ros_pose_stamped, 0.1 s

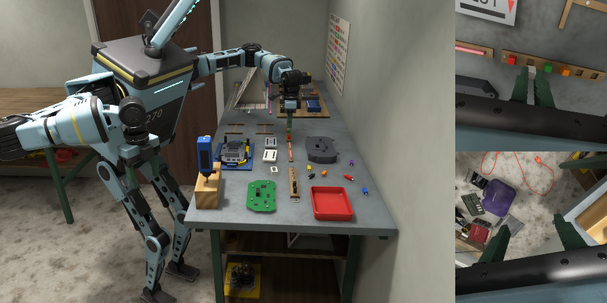R 352 -376 144, 1 0 -100, 17 99 0, 70. L 512 375 63, -1 -1 -100, -40 92 -1, 11. Base. Camera 1018 -986 650, -47 76 -44, 86 51 -4
right_pose: {position: {x: 0.3521, y: -0.3758, z: 0.1442}, orientation: {x: 0.085, y: 0.996, z: 0.002, w: 0.003}}
right_gripper: {position: 0.0700}
left_pose: {position: {x: 0.5115, y: 0.3745, z: 0.0635}, orientation: {x: 0.205, y: -0.979, z: 0.004, w: 0.005}}
left_gripper: {position: 0.0107}
base: {forward: 0.0000, left: 0.0000, turn_left: 0.000}

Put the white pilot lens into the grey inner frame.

right_pose: {position: {x: 0.3520, y: -0.3757, z: 0.1443}, orientation: {x: 0.085, y: 0.996, z: 0.002, w: 0.003}}
left_pose: {position: {x: 0.5005, y: 0.3599, z: 0.0955}, orientation: {x: 0.205, y: -0.979, z: 0.003, w: 0.006}}
left_gripper: {position: 0.0000}
base: {forward: -0.0002, left: -0.0001, turn_left: 0.000}
